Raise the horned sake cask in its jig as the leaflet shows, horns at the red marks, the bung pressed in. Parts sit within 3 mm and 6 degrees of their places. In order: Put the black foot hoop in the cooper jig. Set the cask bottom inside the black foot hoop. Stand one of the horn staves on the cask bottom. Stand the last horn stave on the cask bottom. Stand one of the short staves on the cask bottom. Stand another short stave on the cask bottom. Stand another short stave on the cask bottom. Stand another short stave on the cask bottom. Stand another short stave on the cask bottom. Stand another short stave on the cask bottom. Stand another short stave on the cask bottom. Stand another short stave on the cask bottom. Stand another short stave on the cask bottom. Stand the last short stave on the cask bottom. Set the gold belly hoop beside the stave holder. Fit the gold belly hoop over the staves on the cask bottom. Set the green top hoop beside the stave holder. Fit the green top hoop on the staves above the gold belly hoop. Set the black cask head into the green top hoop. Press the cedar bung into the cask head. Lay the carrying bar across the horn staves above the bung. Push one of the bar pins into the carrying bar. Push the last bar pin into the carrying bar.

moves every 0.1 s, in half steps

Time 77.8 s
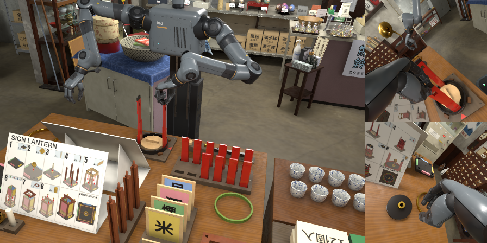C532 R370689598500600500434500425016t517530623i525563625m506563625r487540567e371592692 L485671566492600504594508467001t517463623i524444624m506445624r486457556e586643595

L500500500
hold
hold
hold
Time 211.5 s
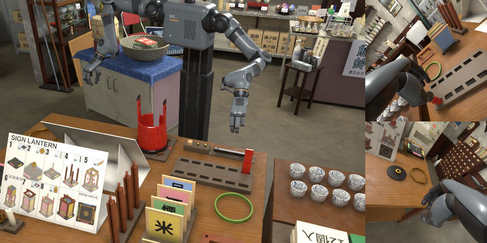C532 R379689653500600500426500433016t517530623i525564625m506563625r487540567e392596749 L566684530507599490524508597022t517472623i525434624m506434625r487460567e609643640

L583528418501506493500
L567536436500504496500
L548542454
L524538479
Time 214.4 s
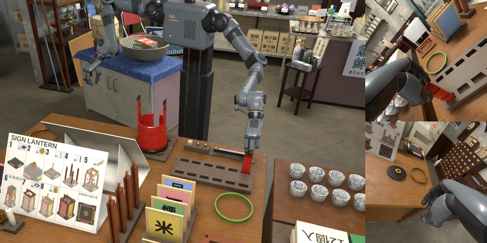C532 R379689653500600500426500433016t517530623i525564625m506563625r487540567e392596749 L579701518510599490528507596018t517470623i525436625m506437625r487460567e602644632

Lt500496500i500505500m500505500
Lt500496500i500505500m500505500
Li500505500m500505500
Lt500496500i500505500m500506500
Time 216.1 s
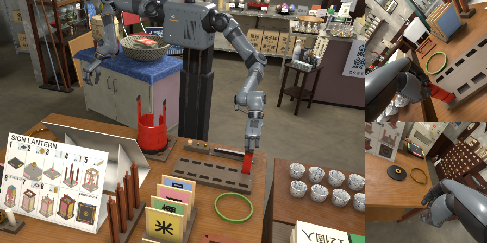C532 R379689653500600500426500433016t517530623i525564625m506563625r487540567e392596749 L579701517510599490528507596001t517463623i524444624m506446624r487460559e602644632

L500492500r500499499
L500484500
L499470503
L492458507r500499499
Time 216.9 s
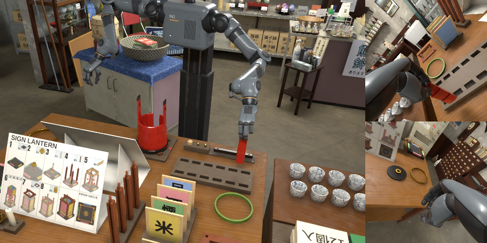C532 R379689652500600500426500433016t517530623i525564625m506563625r487540567e392596749 L570687527510599490528507596001t517463623i524444624m506446624r487458557e608642638

L409474594502498499500
L406480592e507514527
L403484591
L402486592503500501500
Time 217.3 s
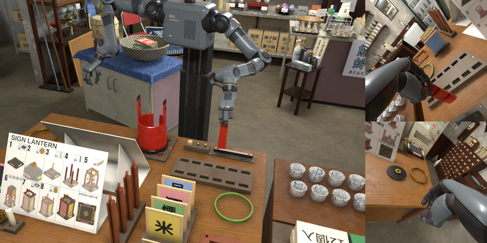C532 R379689653500600500426500433016t517530623i525564625m506563625r487540567e391596749 L550682547510599490527507596001t517463623i524444624m506446624r487458557e610646645

L401490590
L398492589
L396494588
L395496586
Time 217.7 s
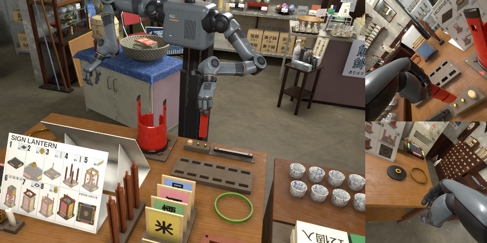C532 R379689653500600500426500433016t517530623i525564625m506563625r487540567e391596749 L529680566510599490527507596001t517463623i524444624m506446624r487458557e604653645

L393498583e446532479
L392502579
L390504573
L387506568
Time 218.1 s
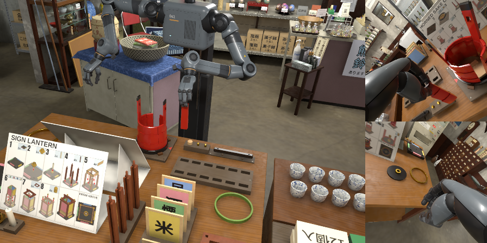C532 R379689653500600500426500433016t517530623i525564625m506563625r487540567e392596749 L505681584510599490527507596001t517463623i524444624m506446624r487458557e590660641

L383514557500502500500
L381520542e400518478
L394526522e412508480
L417532504
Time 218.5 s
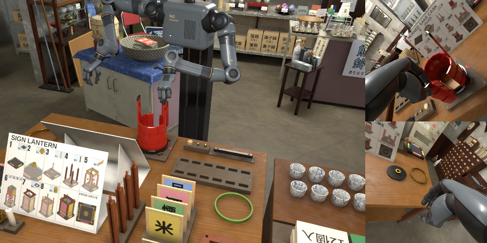C532 R378689653500600500426500433016t517530623i525564625m506563625r487540567e392596749 L481685593510599490527507596001t517463623i524444624m506446624r487458557e569665637

L454530497
L486522497
L501512497
hold
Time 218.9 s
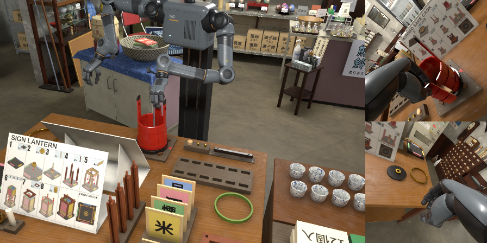C532 R379689653500600500426500433016t517530623i525564625m506563625r487540567e391596749 L474690592510599490528507596001t517463623i524444624m506446624r487458557e564665636

hold
hold
hold
hold
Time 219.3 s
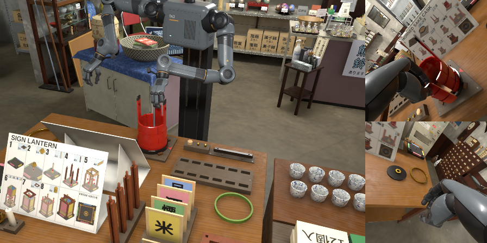C532 R379689653500600500426500433016t517530623i525564625m506563625r487540567e392596749 L474690592510599490528507596001t517463623i524444624m506446624r487458557e564665636

L501502497500502500500
L500504496500504500500
L498506494500504500500
L497506493500506500500
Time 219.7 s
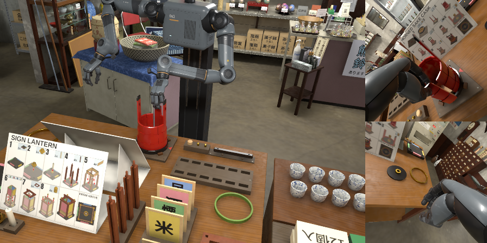C532 R379689653500600500426500433016t517530623i525564625m506563625r487540567e392596749 L474690591509599490530507595001t517463623i524444624m506446624r487458557e564665636

L497506493500506500500
L497506493498506501500
L497506493498506501500
L496506491
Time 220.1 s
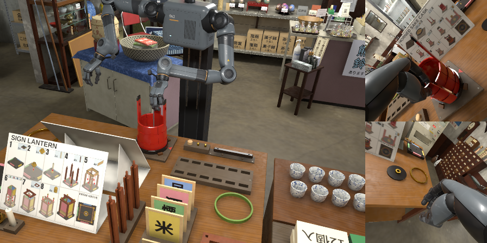C532 R379689653500600500426500433016t517530623i525564625m506563625r487540567e392596749 L473692590509599489534507594001t517463623i524444624m506446624r487458557e565664635

L496504491500504500500
L496504491
L498504490
L499504492
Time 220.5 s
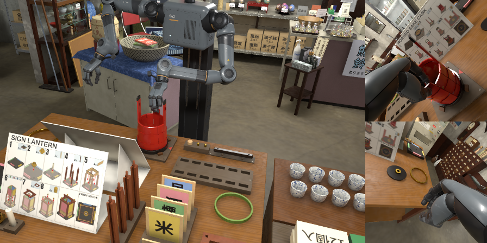C532 R379689653500600500426500433016t517530623i525564625m506563625r487540567e392596749 L473693587509599489536507593001t517463623i524444624m506446624r487458557e565664635

L500504494
L498506496
L499508498
L499510498
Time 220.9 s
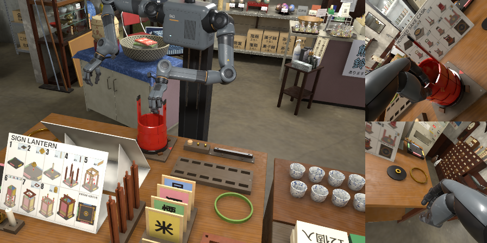C532 R379689653500600500426500433016t517530623i525564625m506563625r487540567e392596749 L472694586509599489536507593001t517463623i524444624m506446624r487458557e565664635

L500510500
L501510502
L501510502
L500510500
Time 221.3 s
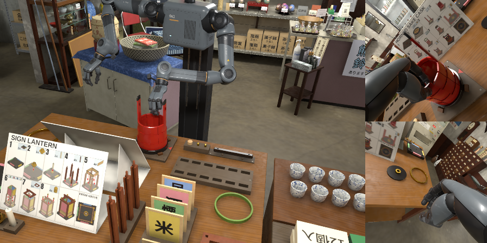C532 R379689653500600500426500433016t517530623i525564625m506563625r487540567e392596749 L472697586509599489536507593001t517463623i524444624m506446624r487458557e565664635

L500510500
L500512500
L500512500
L502510499
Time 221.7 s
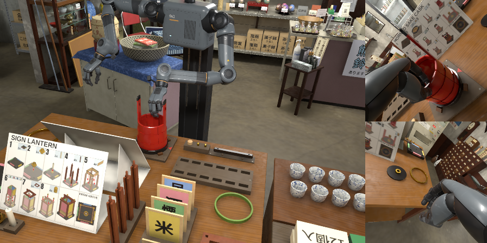C532 R379689653500600500426500433016t517530623i525564625m506563625r487540567e392596749 L472699586509599489536507593001t517463623i524444624m506446624r487458557e565665636

L502508499
L500508500
L500500500t503472487r500499500
hold
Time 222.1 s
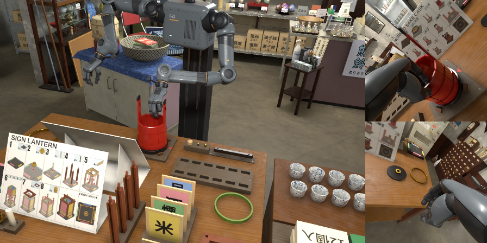C532 R379689653500600500426500433016t517530623i525564625m506563625r487540567e391596749 L472699587509599489536508593001t517463623i524444624m506446624r487458557e565665636

hold
hold
hold
hold
